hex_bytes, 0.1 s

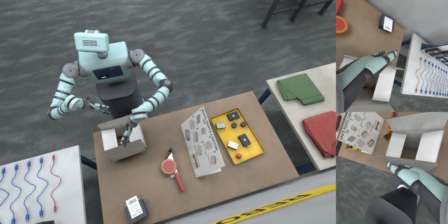R -430 1096 608, 50 34 79, 32 78 -54, 40, tips 58 74 73, 28 121 81, 5 132 82. L -325 1089 372, -97 21 -14, -25 -81 52, 41, tips 58 -73 73, 28 -123 78, 4 -132 82. Base. Camera 1480, -2 90 43, 100 2 0

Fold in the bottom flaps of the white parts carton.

7F47F181080080080081B8008008008008008008008008008097F28048008008007AE800800800800800800800800800800800800
